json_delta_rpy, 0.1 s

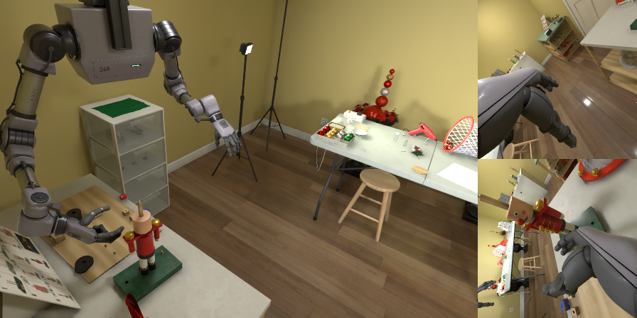R 388 -227 188, -15 99 -8, 82 8 -56, 72, tips 15 4 124, 24 90 125, 5 90 125, -11 40 67, -27 38 60. L 306 344 240, 10 12 -99, -99 6 -9, 96, tips 15 12 123, 26 -105 124, 5 -106 125, -16 -106 122, -40 -102 103. Base. Camera 1180 -451 898, -60 61 -51, 68 73 7

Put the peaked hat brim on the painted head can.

{"right": {"position": {"x": -3.9, "y": -3.1, "z": -7.4}, "rotation": {"roll": -4.4, "pitch": -4.9, "yaw": 3.7}}}
